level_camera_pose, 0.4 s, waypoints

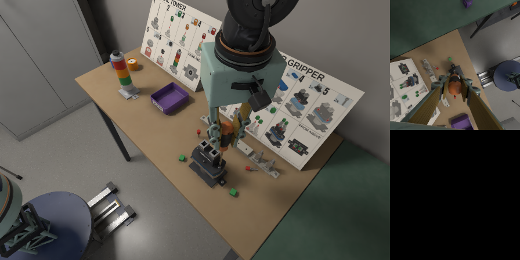R 67 443 302, -2 100 0, -98 -2 -19, 31. Base. Camera 687, -1 80 60, 100 1 0
R517611326498600500402498481031 B500500500

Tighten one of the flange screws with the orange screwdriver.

R517610326499600499436498423000
